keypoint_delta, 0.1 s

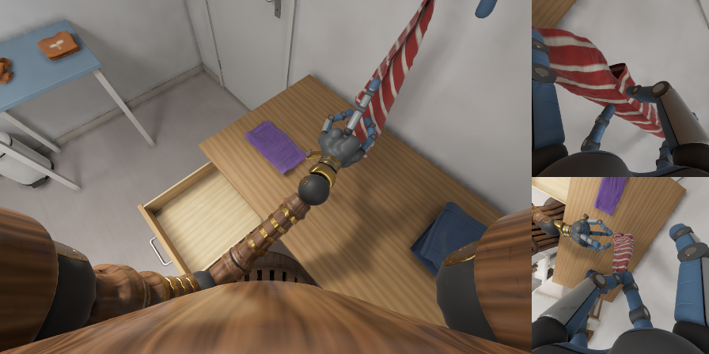R 317 206 523, 0 100 -1, 93 0 38, 0, tips 0 -2 177, 115 0 177, 10 7 182, -116 0 177. L 279 534 471, 55 -3 83, -83 0 55, 36, tips 0 28 179, 145 0 159, 0 -28 179, -146 0 158. Base. Head 0 63. Camera 1592, 0 89 45, 100 0 0

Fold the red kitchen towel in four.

R500500500500500499500500499t500532472i501500500m491441448 L488501508523499489510500486i502500498m500500500r500500500 B500500500 E501500
